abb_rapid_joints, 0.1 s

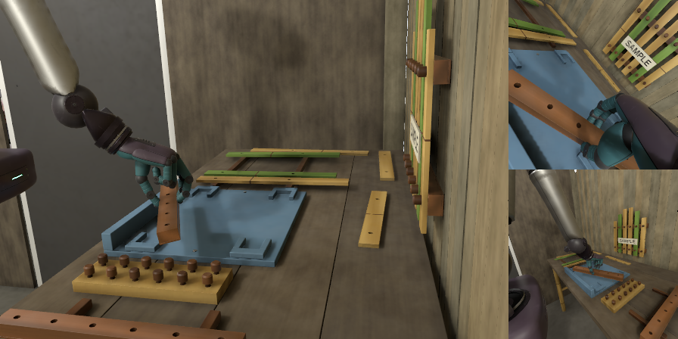R joints -24 25 -9 135 161 26 -165, 444 141 86, 13 6 -99, 91 39 14, 28, tips 15 25 124, 23 68 125, 7 68 125, -10 42 56, -22 42 51. Torso joints 649. Base. Camera 821 -650 362, -24 94 -26, 97 23 -5
MoveAbsJ [-24.1,24.8,-9.4,134.9,161.1,25.8,-165.3], vmax, fine, tool0;
g_MoveTo 28.0;
Set_thumb [15.1,25.0,123.9];
Set_index [23.5,67.9,125.2];
Set_middle [6.6,68.1,124.7];
Set_ring [-10.4,42.1,56.2];
Set_little [-21.9,41.6,50.8];
Set_torso [649.4];
Set_base [0.0,0.0,0.0];

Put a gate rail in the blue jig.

MoveAbsJ [-42.7,26.7,-23.9,135.2,166.0,26.5,-158.7], vmax, fine, tool0;
g_MoveTo 13.2;
Set_thumb [18.1,54.8,113.0];
Set_index [21.6,52.3,120.2];
Set_middle [6.1,54.5,119.4];
Set_ring [-10.6,42.3,56.0];
Set_little [-21.2,40.8,51.4];
Set_base [0.0,0.2,0.0];
